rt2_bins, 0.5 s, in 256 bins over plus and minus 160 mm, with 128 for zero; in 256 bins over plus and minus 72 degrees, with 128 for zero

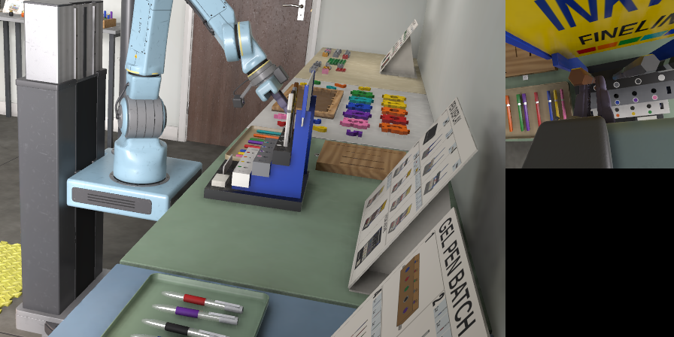R 484 -176 177, 68 3 -73, 5 -100 1, 8. Base. Camera 667 -1573 494, -17 93 -31, 97 21 9

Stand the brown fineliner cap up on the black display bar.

0 128 128 125 128 128 128 186 128 128 128
